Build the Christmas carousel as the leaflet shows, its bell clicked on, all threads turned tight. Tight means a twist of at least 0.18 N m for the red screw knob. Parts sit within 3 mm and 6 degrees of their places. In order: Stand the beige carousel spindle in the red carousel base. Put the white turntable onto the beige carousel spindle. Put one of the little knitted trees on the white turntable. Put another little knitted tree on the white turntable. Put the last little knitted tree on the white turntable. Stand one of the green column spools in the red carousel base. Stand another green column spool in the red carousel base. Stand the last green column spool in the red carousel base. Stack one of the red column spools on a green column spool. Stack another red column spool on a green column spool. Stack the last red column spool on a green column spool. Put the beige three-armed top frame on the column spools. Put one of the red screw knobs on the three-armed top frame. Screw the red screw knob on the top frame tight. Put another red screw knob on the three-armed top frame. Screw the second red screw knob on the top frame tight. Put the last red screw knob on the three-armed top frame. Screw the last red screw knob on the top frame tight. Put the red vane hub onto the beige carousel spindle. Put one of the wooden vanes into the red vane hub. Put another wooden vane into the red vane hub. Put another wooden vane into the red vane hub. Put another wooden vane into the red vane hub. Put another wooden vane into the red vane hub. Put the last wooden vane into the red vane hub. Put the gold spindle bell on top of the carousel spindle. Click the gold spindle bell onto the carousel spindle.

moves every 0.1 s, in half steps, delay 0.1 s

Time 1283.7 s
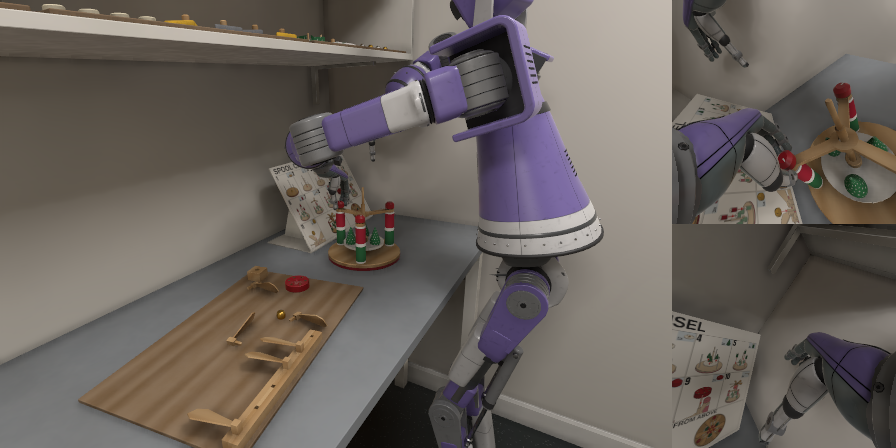C519 R526550597495591542489458590096t515488623i521606624m504606625r487607622e586476584 L497584544501600501461502408028t516475624i524432625m506432625r490457556e487521449

L502500498500424496500t499501500r500501505e502528474
L500502498498422498500i499499500r500501505
L500500502498414498500r500501505
L500500504500408498500r500501505
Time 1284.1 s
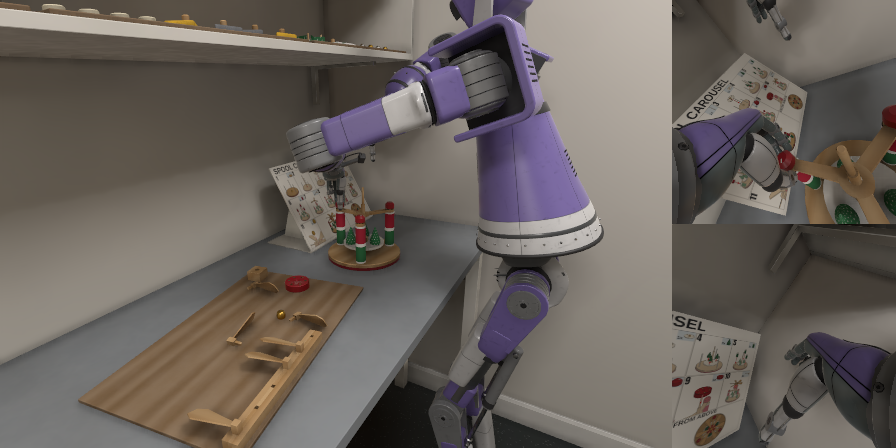C519 R526550597495591542489458590096t515488623i521606624m504606625r487607622e586476584 L498584543502600502518501402030t515476624i524431625m506431625r490459562e488527446

L498500502500404500500
L498498500498404500500
L500500500498404498500e536528568
L500500500498412498500
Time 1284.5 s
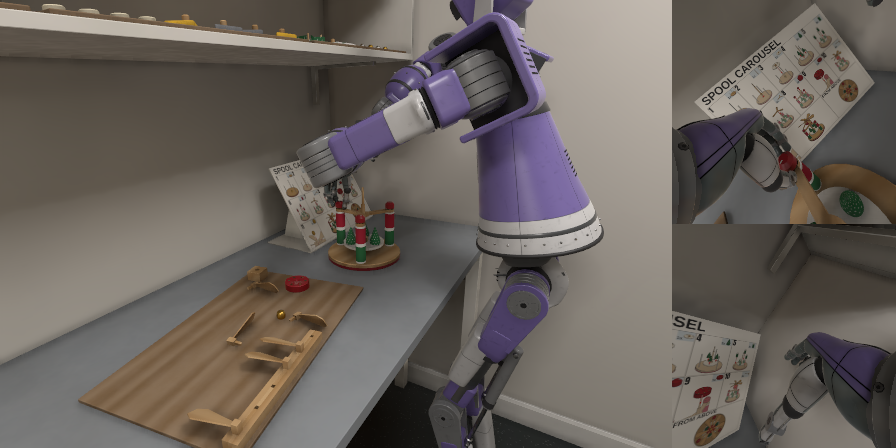C519 R526550597495591542489458590096t515488623i521606624m504606625r487607622e586476584 L498584544502600503578500438030t515476624i523431625m506431625r490459566e494536456

L500500500496448500500
L502502500496482500500
L500502498
hold
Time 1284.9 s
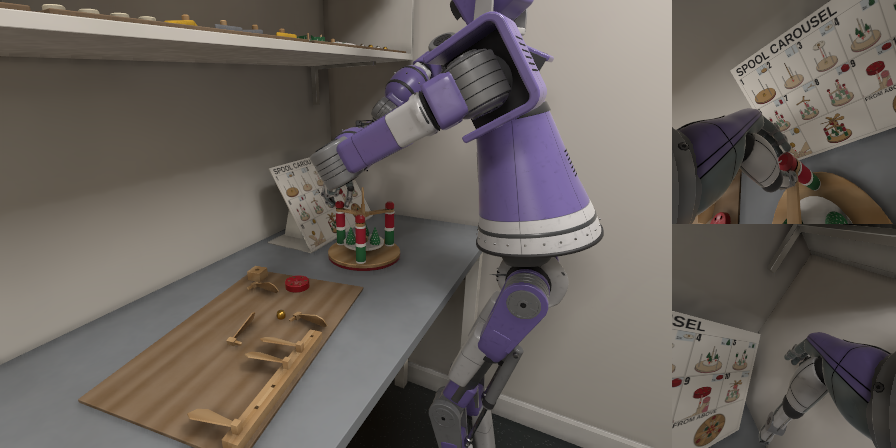C519 R526550597495591542489458590096t515488623i521606624m504606625r487607622e586476584 L498583544502600503594499465030t515476624i523431625m506431625r490459566e498537461

hold
Li500501500m500501500
L500500500500504500500t500495500i500505500m500505500
L500500500500508500500
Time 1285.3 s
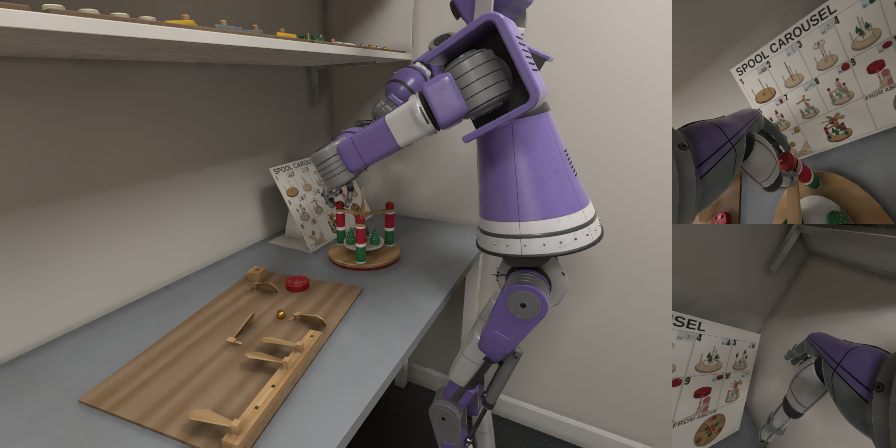C519 R526550597495591542489458590096t515488623i521606624m504606625r487607622e586476584 L498584544502600503593499464028t515475624i523432626m506432625r490459566e498537461

L500500500500512500500
L500500500500522500500t501493498i500503499m500503498r500500499
L500502500500554502500t501485496i499507498m500506497r500500497e473482460
L500502500502588502500t501481494i499509497m500508496
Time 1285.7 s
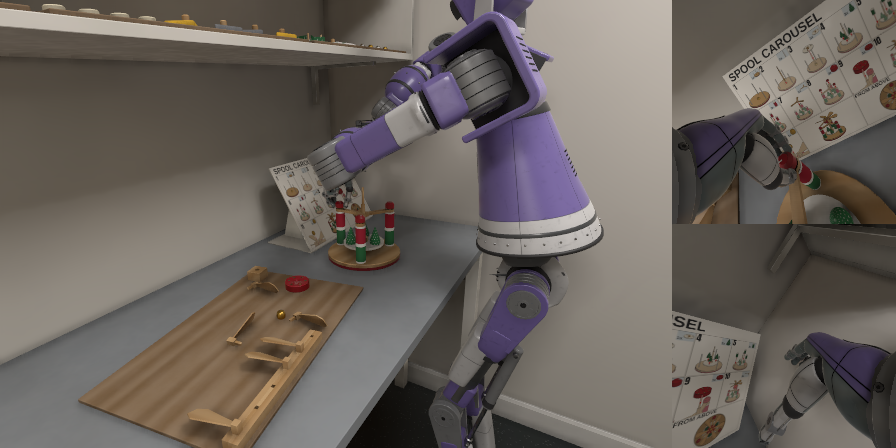C519 R526550597495591542489458590096t515488623i521606624m504606625r487607622e586476584 L498584544502600502583500444022t516472624i524435625m506435625r490459565e495535456

L500500498502604502500t501483495r500500497
L500500498502606502500t501482494i499509497m500509497r500500497e469456448
L500500500502594500500t500483495
L500500500502586500500r500500497e479448491
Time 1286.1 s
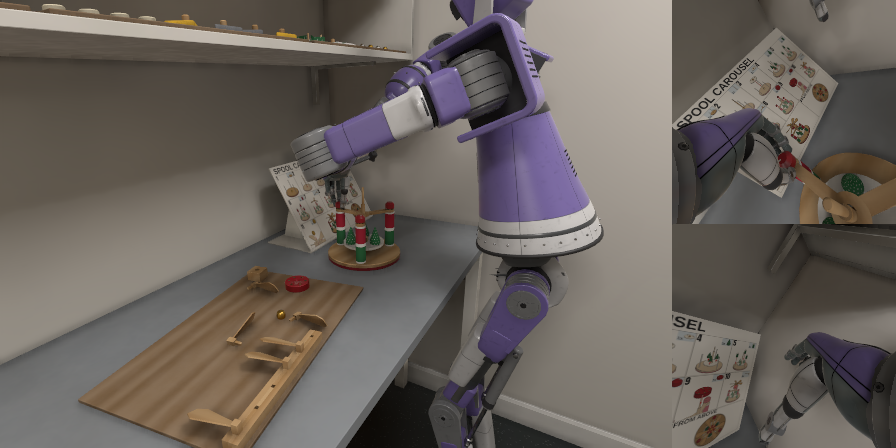C519 R526550597495591542489458590096t515488623i521606624m504606625r487607622e586476584 L498584544501600501522501402020t516471624i524436625m506435625r490459561e488527446

L500500500502578500500
L498500500502574502500t501484495i499508498m500508497r500499497
L498500500502572502500t501485496
L498500500502578502500t501486496r500499498
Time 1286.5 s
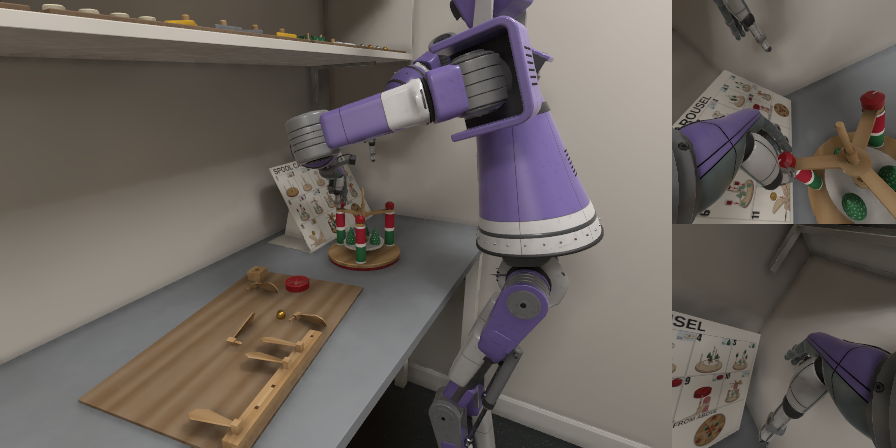C519 R526550597495591542489458590096t515488623i521606624m504606625r487607622e586476584 L498584544501600502465502406021t516471624i524435625m506435625r490458558e487522449

L500500500502584502500t500487496i498508498r500499498
L500500500502592502500i498507498m500507498
L500500502500600502500t499488497r499499499
L500500502500594502500
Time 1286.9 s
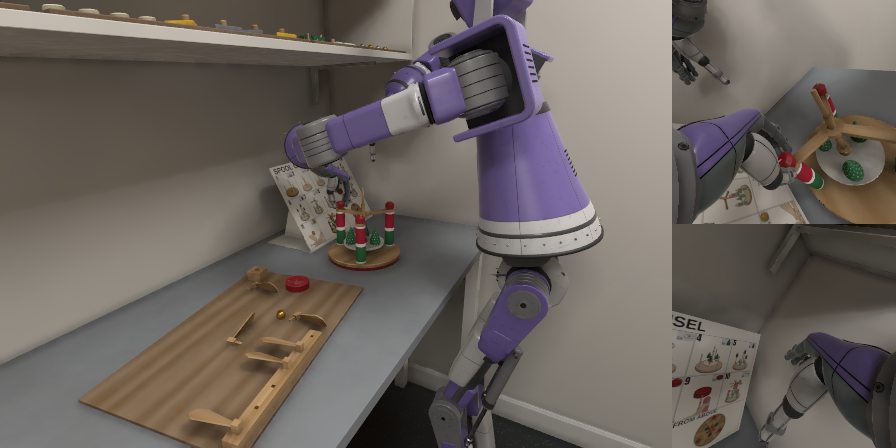C519 R526550597495591542489458590096t515488623i521606624m504606625r487607622e586476584 L498584544501600502414502449021t516471624i524435625m506435625r490457556e493524464

L502500500500558500500
Lt499488497m500506498
L500500500500504502500t499488497i499506499m500505498
Lt499489497i499505499
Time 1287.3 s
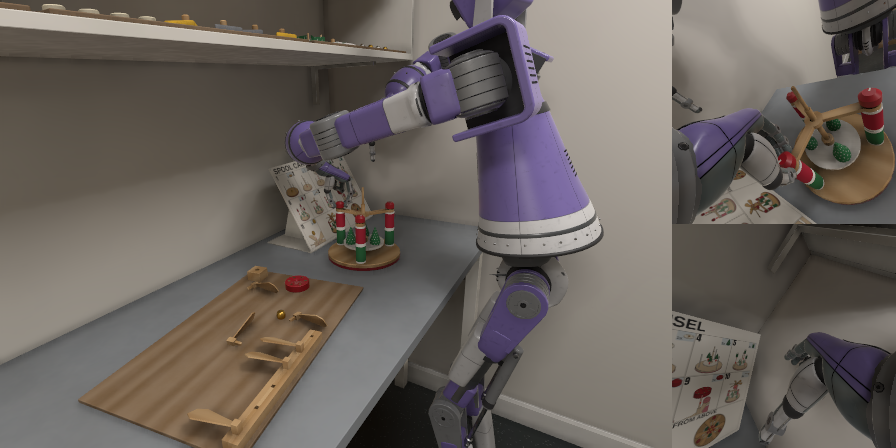C519 R526550597495591542489458590096t515488623i521606624m504606625r487607622e586476584 L498584544502600503404503473021t515471624i523436625m506436625r489457555e497523473

hold
L500500500498498500500t499493499i500504499m500503499
L500500500500488500500t500498500i500501500m500501500
L500500500500474500500t500501500i500499500m500499500e480500467
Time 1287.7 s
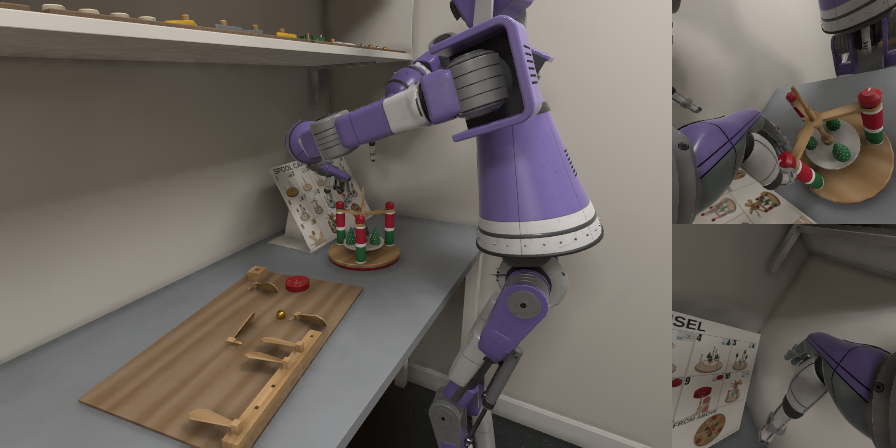C519 R526550597495591542489458590096t515488623i521606624m504606625r487607622e586476584 L498584544502600502405502469022t515472624i524436626m506435626r489457555e496523472

L500502500498444498500i500498500m500499500
L500502500498418498500t500501500i500498500m500498500
L500500498500408498500t501502500i500497500m500497500e464500408
L500498498502412498500
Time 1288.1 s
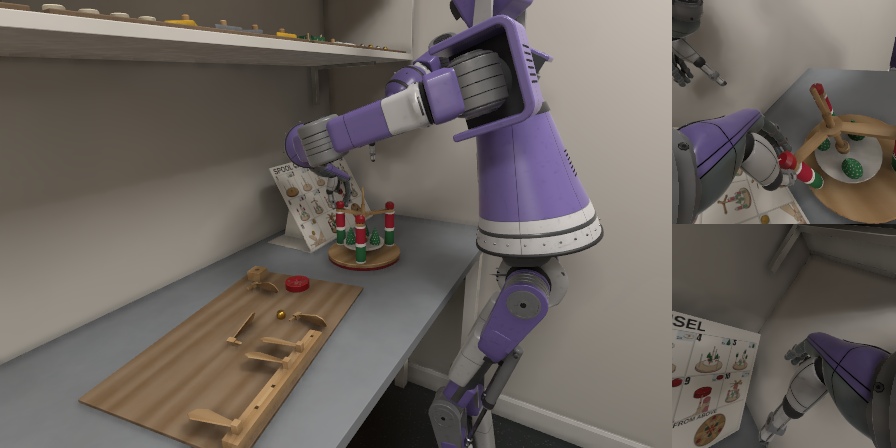C519 R526550597495591542489458590096t515488623i521606624m504606625r487607622e586476584 L498584544501600501434502425027t515474624i524433626m506433626r489457555e489524456

L500498500502416496500i500498500m500498500r500501502
L502500500500426496500t500501500r501502506
L502500500500430498500r501502508
L502502500500430498500r500502506
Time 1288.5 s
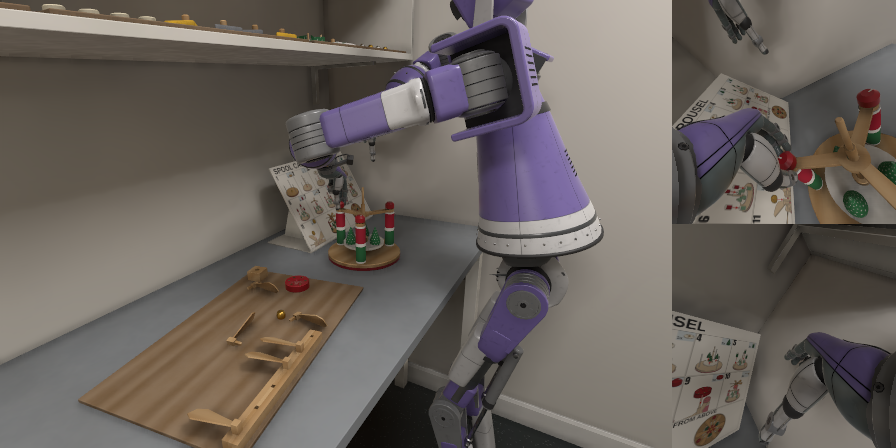C519 R526550597495591542489458590096t515488623i521606624m504606625r487607622e586476584 L498584544501600502487502401030t516476624i524431626m506431626r490459561e486520447

L500500500500428498500r500501504
L500498500500418498500r500500503
L500500502498408498500
L498500502498406498500
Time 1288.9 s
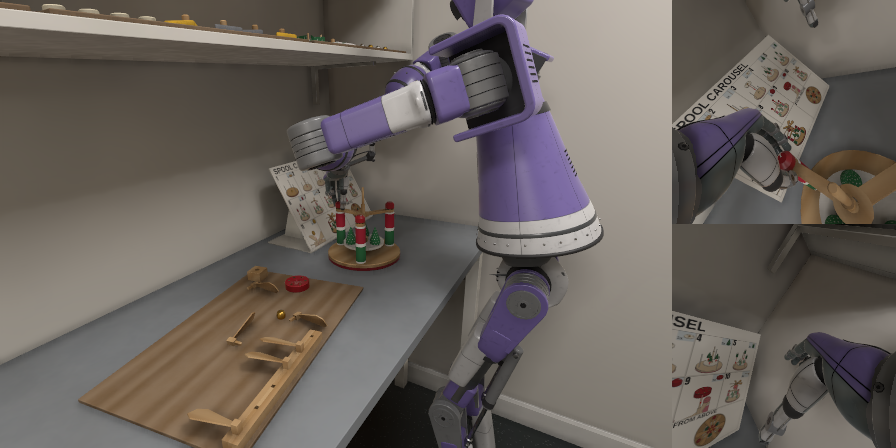C519 R526550597495591542489458590096t515488623i521606624m504606625r487607622e586476584 L498584544502600502546501411030t516476624i524431626m506431626r490460566e488526448

L500500502498404498500
L500500502498402498500
L500502500498404500500e541524574
L502502498498432500500
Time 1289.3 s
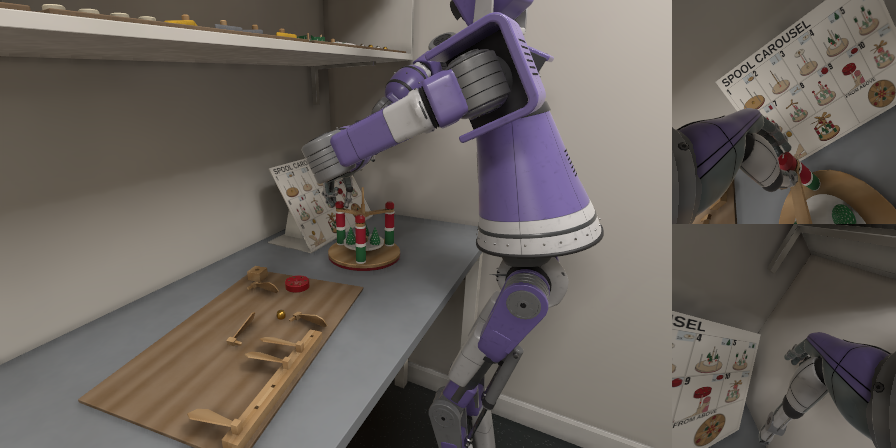C519 R526550597495591542489458590096t515488623i521606624m504606625r487607622e586476584 L498584544502600503593499463030t516476624i524431626m506431626r490460566e496534461

L500500500496472500500
hold
hold
L502502498500504500500t499499500i500502500m500502500
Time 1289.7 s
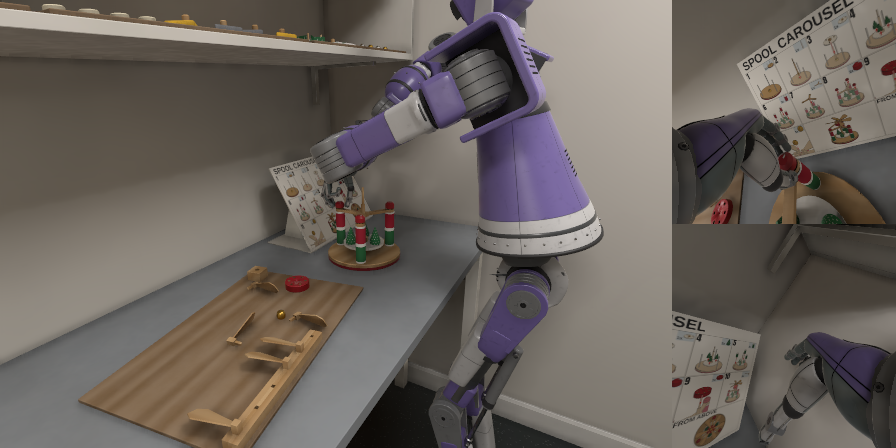C519 R526550597495591542489458590096t515488623i521606624m504606625r487607622e586476584 L498584544502600502597499475030t516476624i524431626m506431626r490460566e498534464

L502500500500508500500
L500500500500512500500t500490498i499505499m500505498r500500499
L500500500500522500500t500498500i500503500m500503500r500501500
L500502498500550502500t501495499i500503499m500503499r500501500
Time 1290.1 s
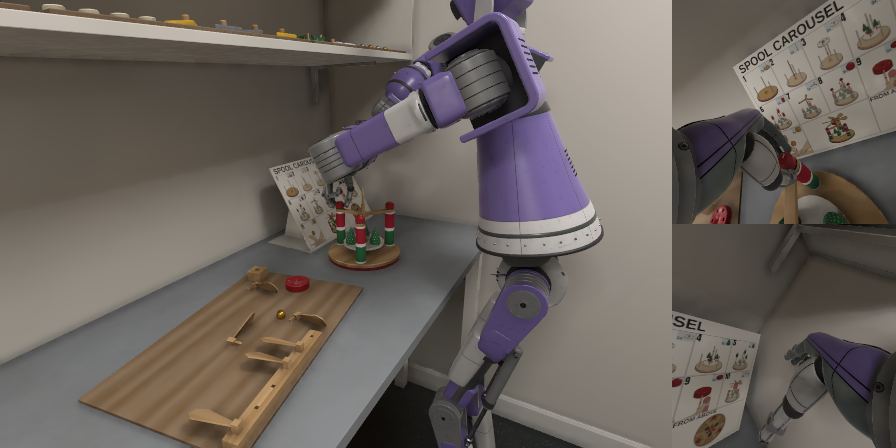C519 R526550597495591542489458590096t515488623i521606624m504606625r487607622e586476584 L498584544502600502594499465024t515472624i523434625m506434625r490460566e496534462

L498500500502578502500t501485496i499508498m499508497r500500498e464478440
L500500500502592502500t502474491i498513496m499513495r500500497
L500500498502596502500m500511495r500500497
L500500498502594500500m500511496r500500497e473458456
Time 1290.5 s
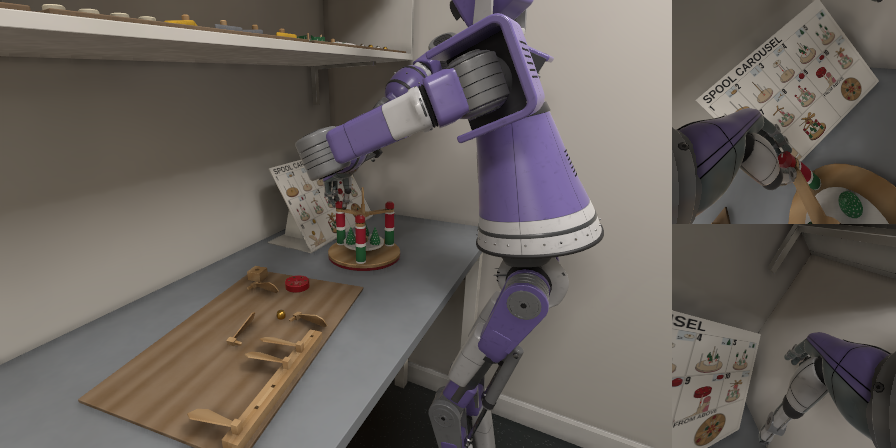C519 R526550597495591542489458590096t515488623i521606624m504606625r487607622e586476584 L498584544501600502553501415020t516470624i523436625m506436625r490460563e489529449

L500500500502592500500t500479493i499511497r500500497
L500500500502582500500t500481494i499510497m500510497r500500497e484450493
L498500500502574500500t500484495i499508498m500508497r500499497
L498500500502568502500t500488497i499506499m500507498r500499497
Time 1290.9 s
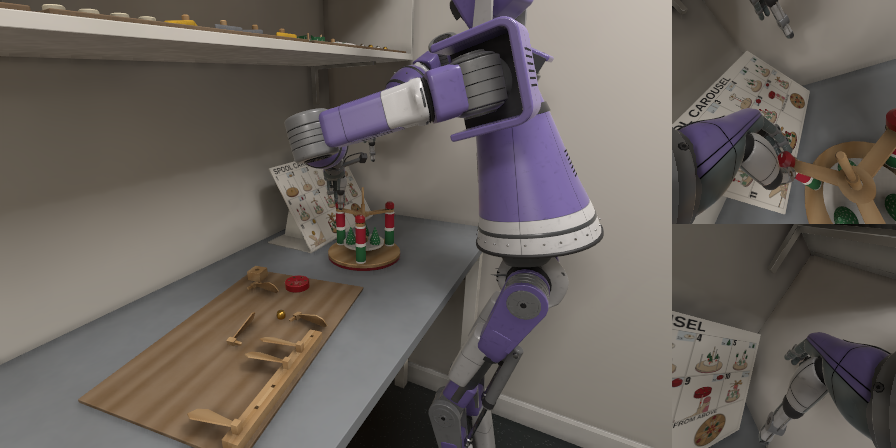C519 R526550597495591542489458590096t515488623i521606624m504606625r487607622e586476584 L498584544502600502493502400020t515470624i524436625m506435625r490460559e486518447

L498500500502568502500t500490498i499505499m500505498
L498500502502568502500t499492498i499504499r500499498
L498500502502576502500t499494499i499504499m500504499
L500500502500586502500t498495499i499503499m500503499r500498499
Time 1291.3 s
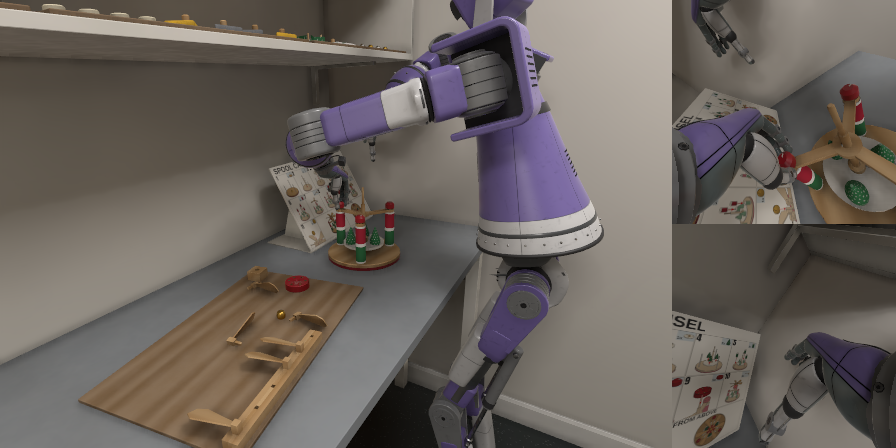C519 R526550597495591542489458590096t515488623i521606624m504606625r487607622e586476584 L498584544501600503443503418021t516471624i524436626m506435625r490458557e488522453

L500500502500592502500i499503499r500499500
L500502502500596502500t497496499i499502499r500500501
L500500500500576500500m500502499
L502498500500534500500t497495498i499503499r500500502
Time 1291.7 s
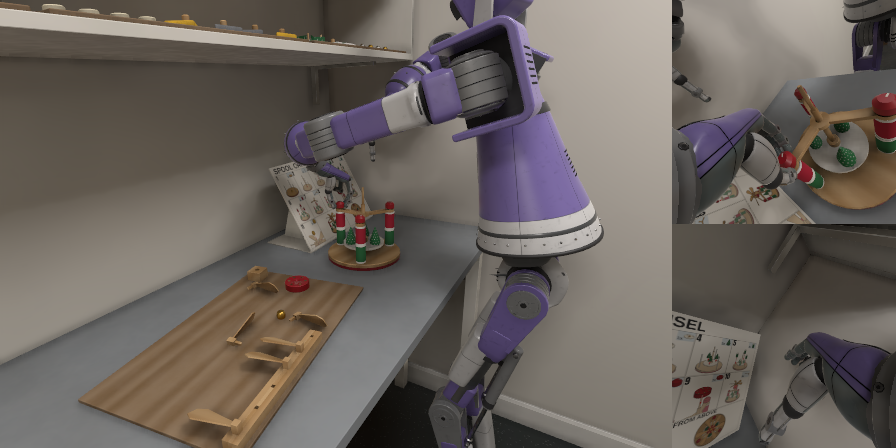C519 R526550597495591542489458590096t515488623i521606624m504606625r487607622e586476584 L498584544502600503405503469022t515472624i524435625m506435625r490458557e496523471

Lt498492498i499504499m500503499r500500501
L502500498498502500500t500490498i499505499r500500499
Lt501487496i499506498m500505498
Lt501489497m500504498r500499498
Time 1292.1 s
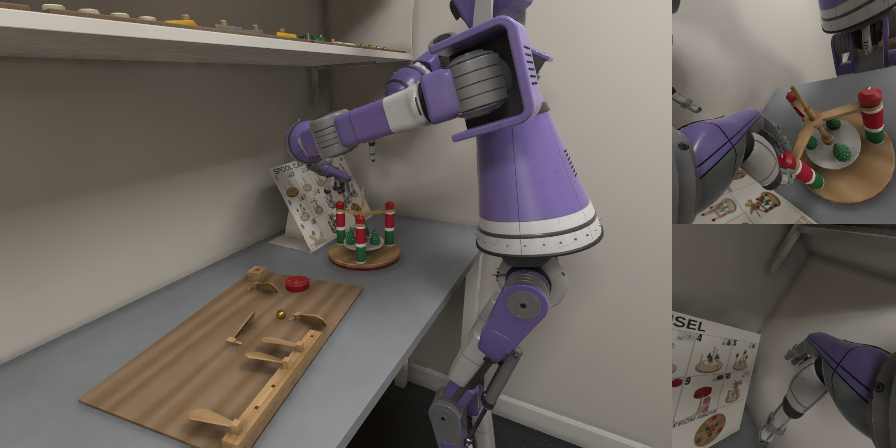C519 R526550597495591542489458590096t515488623i521606624m504606625r487607622e586476584 L498584544502600503404503473022t513472624i523436625m506436625r490458557e497523473

L500500500500494500500t501495499i500503500m500502500r500499500
L500500500500486500500t500500501i500499500m500499500r500500501e489496483
L500500500498464500500t500501500i500499500
L500500500498432500500t500501500i500498500m500498500
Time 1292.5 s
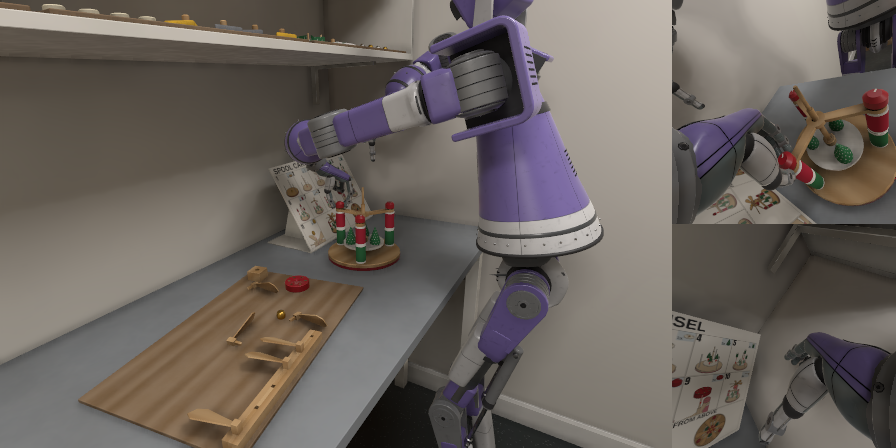C519 R526550597495591542489458590096t515488623i521606624m504606625r487607622e586476584 L498584544501600502409502459024t513474625i524434625m506435625r490457557e494522468

L500502498500412498500t500502499i500498500m500497500
L500500498500408496500i500497500m500497500e465488416
L500498498500414496500
L500498500500422498500t501501500m500498500r500501504
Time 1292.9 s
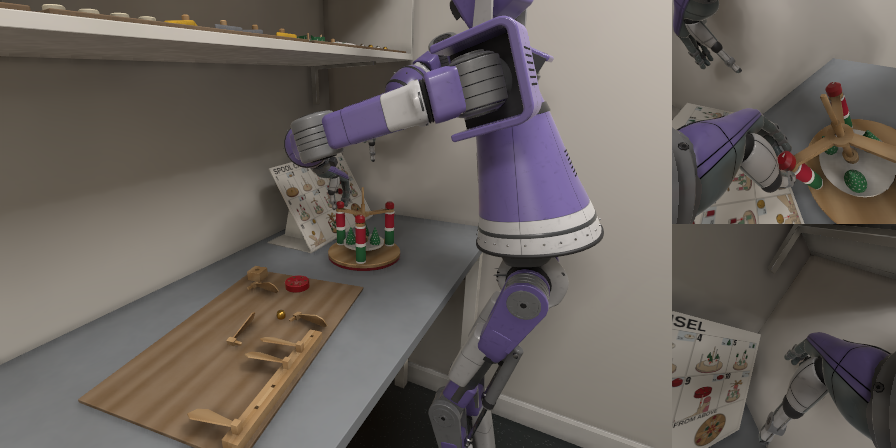C519 R526550597495591542489458590096t515488623i521606624m504606625r487607622e586476584 L498584544501600501453502412029t513475624i524432625m506432625r490458557e487520451

L502500500500430498500i500499500r500501505e492496466
L502500500500428498500t502500500r500501506e500518474
L502500500500428498500r500501505
L500500500500424498500
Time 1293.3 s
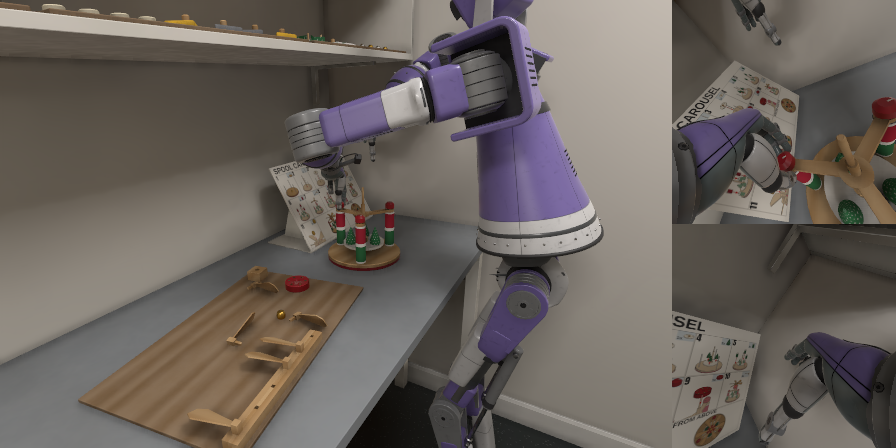C519 R526550597495591542489458590096t515488623i521606624m504606625r487607622e586476584 L498584544502600502506502400030t515476624i524431625m506431625r490459564e486521446

L500500502500416498500
L498500502500408498500
L498500502498404498500
L498500500498404500500e530530562
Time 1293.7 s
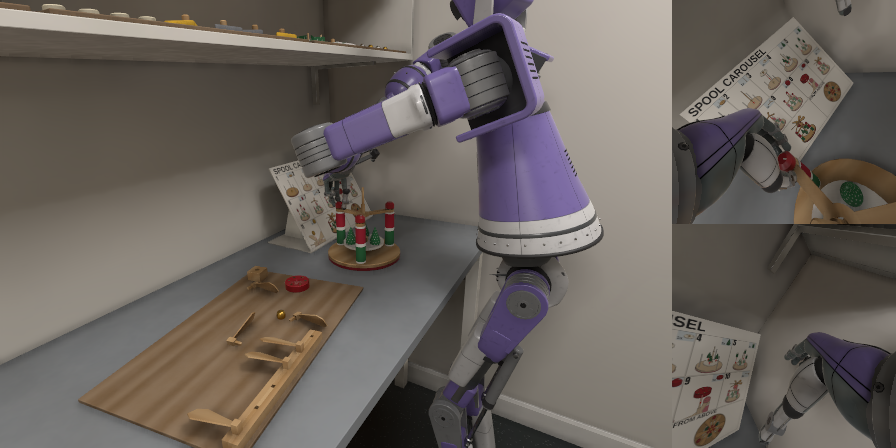C519 R526550597495591542489458590096t515488623i521606624m504606625r487607622e586476584 L498584544503600503566500425030t515476624i524431625m506431625r490460566e491530451

L500500500496404500500
L500500500496414498500
L502500500498448500500
hold
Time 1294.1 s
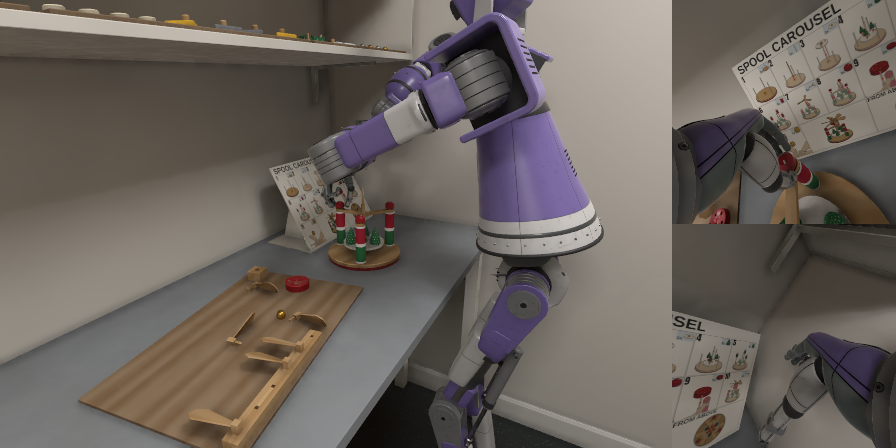C519 R526550597495591542489458590096t515488623i521606624m504606625r487607622e586476584 L498584544502600503596499474030t515476624i524431625m506431625r490460566e497535463

L500502498498498500500
hold
Lt500498500i500503500m500503500
L500500500498504500500t500496500i500505500m500504500
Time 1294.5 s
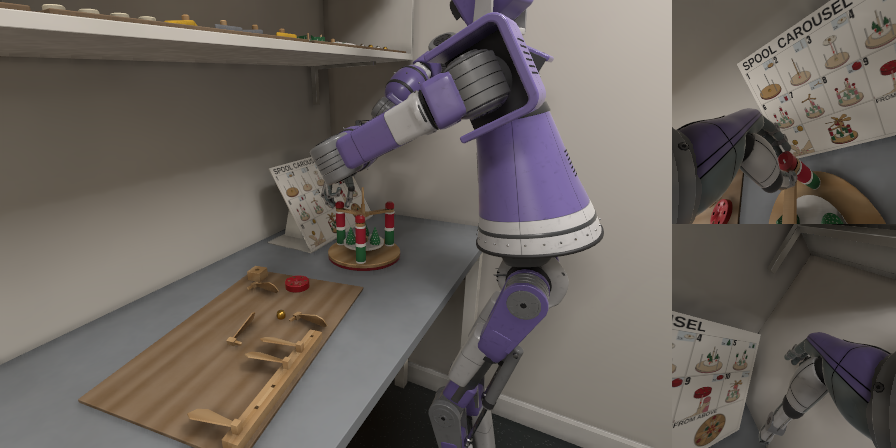C519 R526550597495591542489458590096t515488623i521606624m504606625r487607622e586476584 L498584544502600503597499475029t515475624i524431625m506431625r490460566e498535464

L500500500500508500500m500504500
L500500500500514500500m500503500e491490491
L500500500500524500500t501495499i499503499m500502499
L500502500500552502500t502483495i499509497m500508497r500500498
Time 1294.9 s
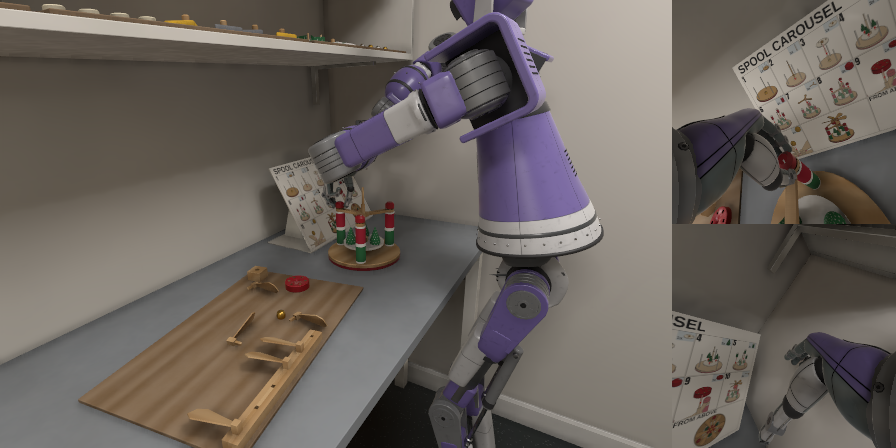C519 R526550597495591542489458590096t515488623i521606624m504606625r487607622e586476584 L498584544502600502593499464023t515473624i524435625m506435625r490460566e496533462

L500502500502580502500t502473490i498514495m500512494r500500497e464478440
L500500498502594502500m500512495
L500500498502596502500r500500497
L500500500502594500500t501476492r500500497e475458457
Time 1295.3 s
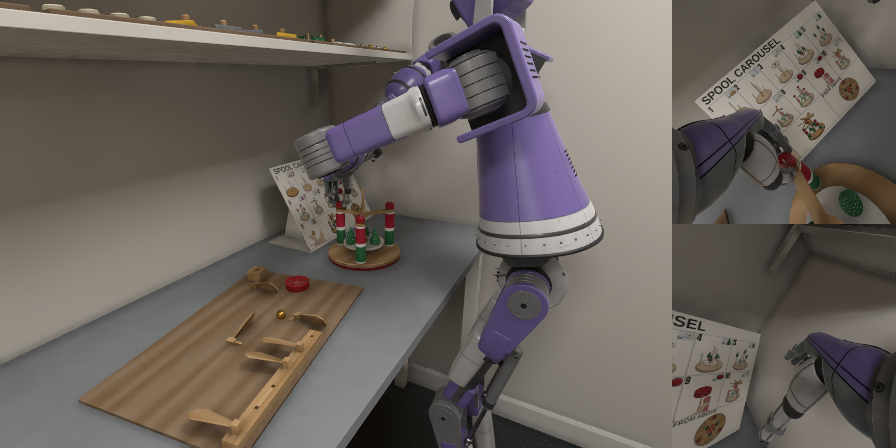C519 R526550597495591542489458590096t515488623i521606624m504606625r487607622e586476584 L498584544501600502551501414020t516470623i524436625m506435624r490459562e489528449

L500500500502592500500t501478493i498512497m500511496
L500500500502584500500t501480493i498510497m500510496r500500497e484450495
L500500500502570500500t500483495i499509498m500508497
L498500500502568502500t500488497i499507498m500507498r500499497
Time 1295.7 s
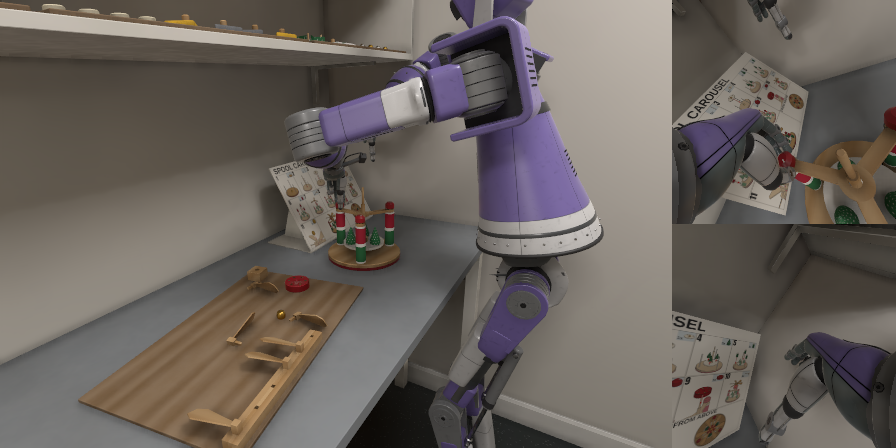C519 R526550597495591542489458590096t515488623i521606624m504606625r487607622e586476584 L498584544502600502492502400020t515470624i524436625m506435625r490459559e486518447

L498500500502570502500t500489497i499506498m500506498
L500500502502570502500t500490497i499505498m500505498
L500500502502578502500t499491498i499504499r500499499
L498500500502588502500t499490497i499505499
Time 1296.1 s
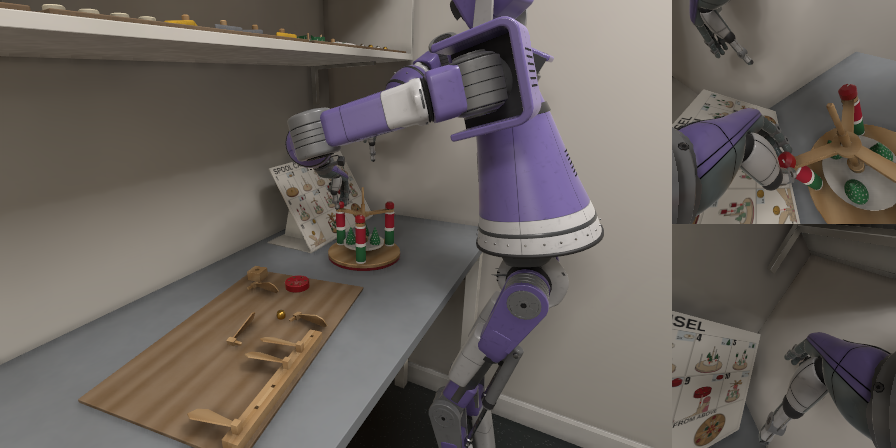C519 R526550597495591542489458590096t515488623i521606624m504606625r487607622e586476584 L498584544501600502441503419021t516471624i524436625m506435625r490458557e488522453

L500500502500594502500t500486496i499507498m500507497r500499499
L500502502500594502500
L502500502500570502500t499485496i498509498m500509497
L502498500500532500500t499484495
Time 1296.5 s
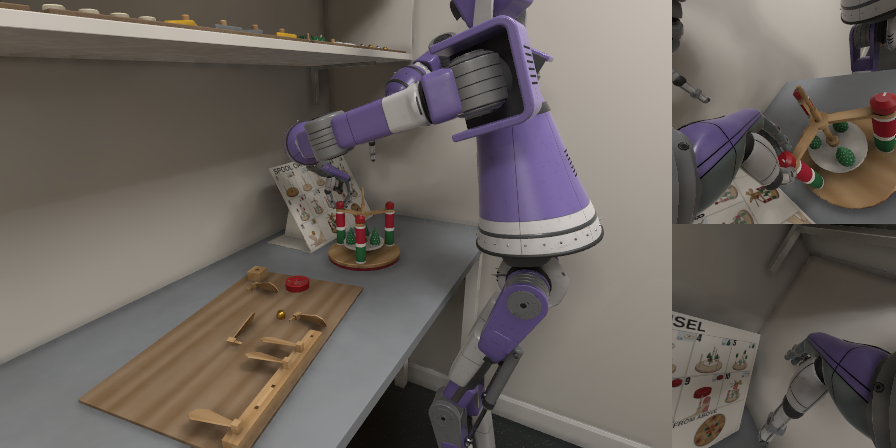C519 R526550597495591542489458590096t515488623i521606624m504606625r487607622e586476584 L498584544502600503405503470020t516471624i524436625m506435625r490457556e496523471

L502500500
Lt499484495m500507497
Lt499487497i499506498m500506498
L500500500498494500500t500494499i500503499m500503499
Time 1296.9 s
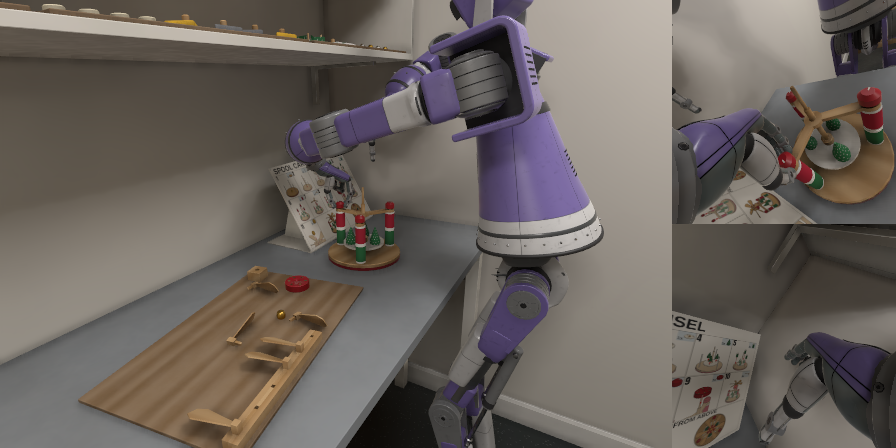C519 R526550597495591542489458590096t515488623i521606624m504606625r487607622e586476584 L498584544502600503404503473021t515471624i524437625m506435625r490457556e497523473

L500500500498486500500t501500500i500499500m500501500
L500502500500462500500t500501500m500499500
L500502500500430500500t501501500i500498500m500498500e461504418
L500500498498412498500t500501500i500498500m500497500
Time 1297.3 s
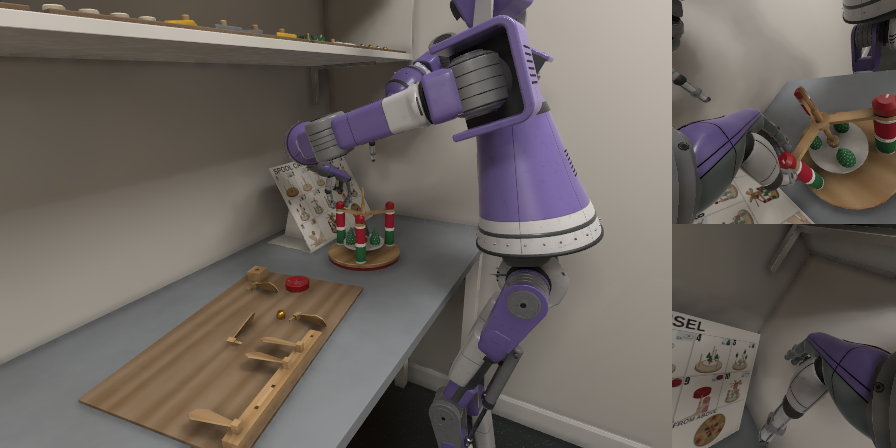C519 R526550597495591542489458590096t515488623i521606624m504606625r487607622e586476584 L498584544501600502416502445025t515474624i524435626m506434625r490457556e492523463

L500500498500408496500t500502500i500497500m500497500
L500500498500414496500t500501500
L500498500500424498500i500497500r500501502e479470457
L502500500500428498500r500501505e486478471
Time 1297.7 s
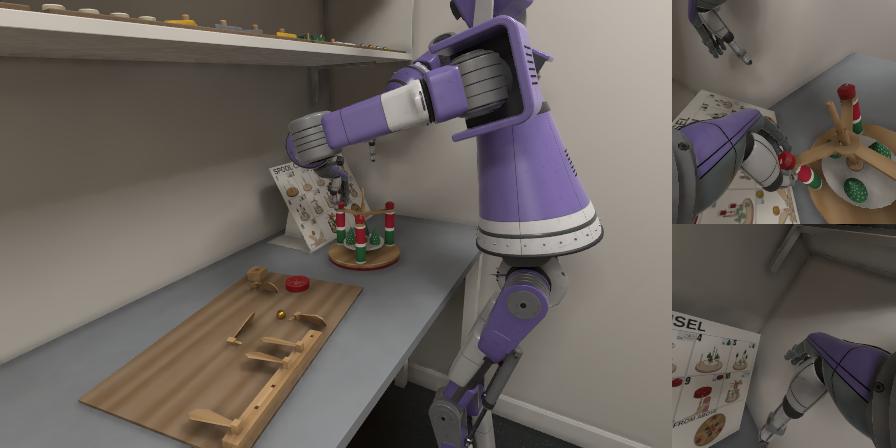C519 R526550597495591542489458590096t515488623i521606624m504606625r487607622e586476584 L498584544501600501466502406029t515475624i524431626m506431625r490458556e486520449

L504502500500430498500t500501500i500499500r500501505e500522474
L502500500500428498500r500501506e515562477
L496498500502440498500r500501505
L496498500502468500500r500501504
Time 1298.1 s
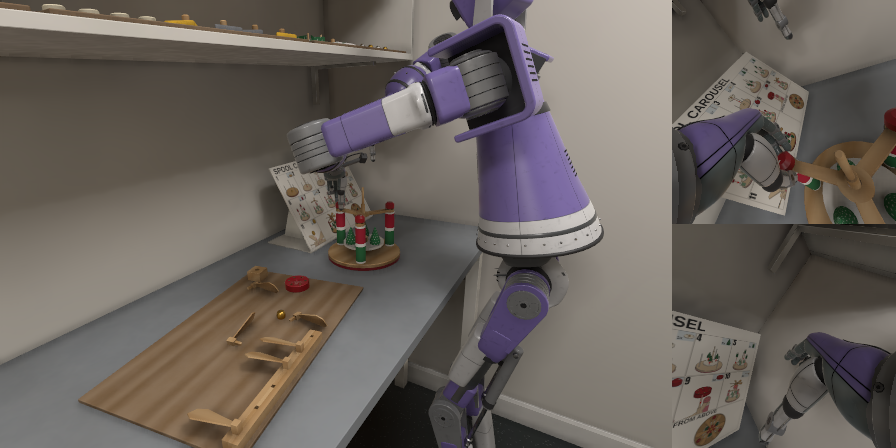C519 R526550597495591542489458590096t515488623i521606624m504606625r487607622e586476584 L498584544502600503515502401030t515475624i524430626m506431625r490459563e488527445

hold
Lr500500501
Lr500500501
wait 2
L500502500
hold
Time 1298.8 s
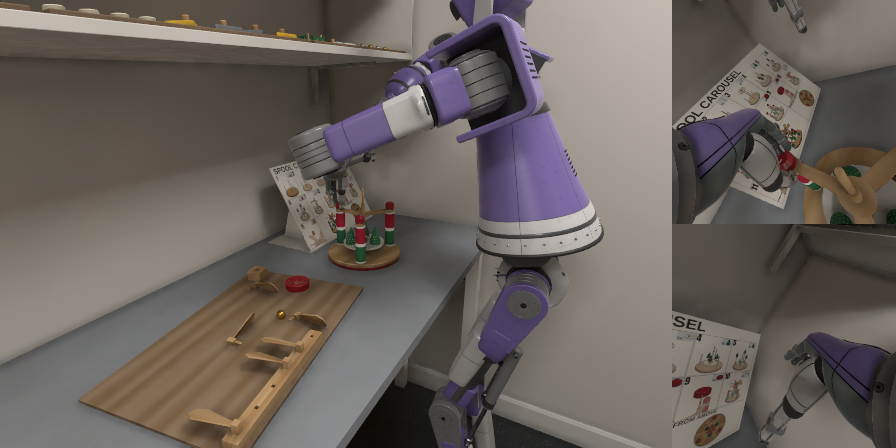C519 R526550597495591542489458590096t515488623i521606624m504606625r487607622e586476584 L498584544501600503519503402030t515476624i524430626m506431625r490460566e488528445

hold
hold
L500500500500504500500t500496500i500506500m500505500
L500500500500508500500
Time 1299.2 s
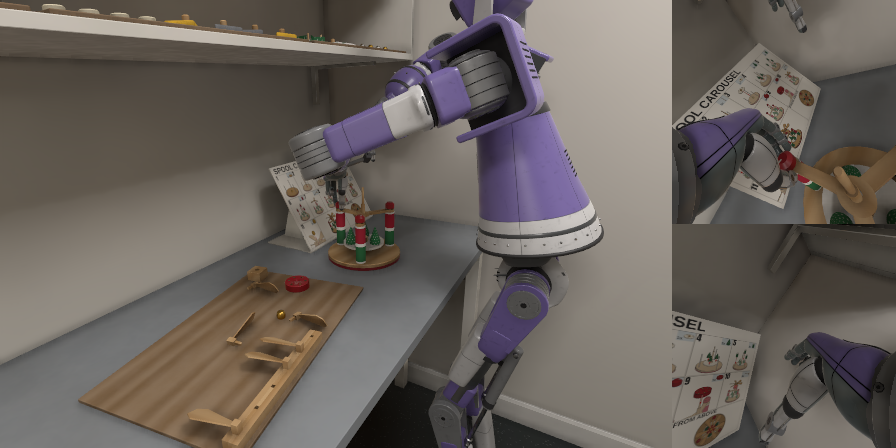C519 R526550597495591542489458590096t515488623i521606624m504606625r487607622e586476584 L498584544501600503518503402028t515475624i524432626m506432625r490460566e488528445

L500500498500512500500t500496500
L500502498498520500500t500496499i499502499m500502499
L502502498498542500500t501487497i499506498m500506497r500500497
L502502498500564502500t501482494i498510496m500510495
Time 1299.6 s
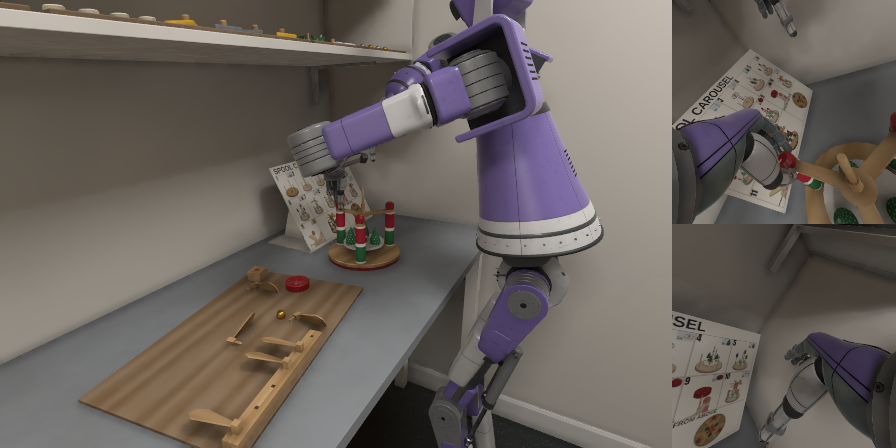C519 R526550597495591542489458590096t515488623i521606624m504606625r487607622e586476584 L498584544502600502499502400022t516471624i524434625m506434625r490460565e487526445

L498500500502574502500t501484495i499510497m500510496r500500497
L498500500502574502500t501484495i498511497m499511496r500500497
L500500500502580502500t501483495r500500497
L500500500502584502500t500483495r500500497
